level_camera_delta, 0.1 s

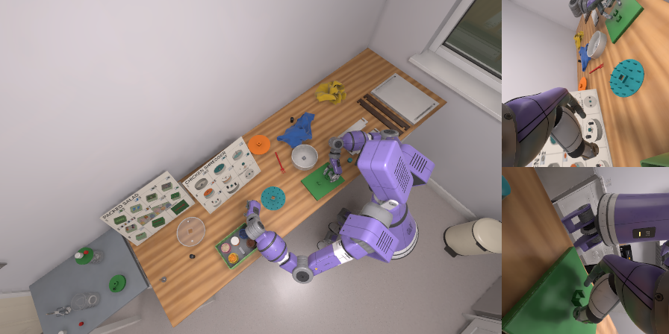R 347 1435 528, -49 81 -33, 55 0 -83, 27, tips 15 17 124, 15 76 125, 7 43 74, -10 40 66. L -129 1283 307, -53 81 25, -42 0 -91, 35, tips 15 -13 124, 15 -81 125, 6 -44 74, -10 -40 66. Base. Camera 1471, -8 92 39, 100 9 0

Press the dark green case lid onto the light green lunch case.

R499504499500500500501t500500500i500499500m500500500r500500500 L500500500500500500499t500500500i500500500m500500500r500500500 B500500500
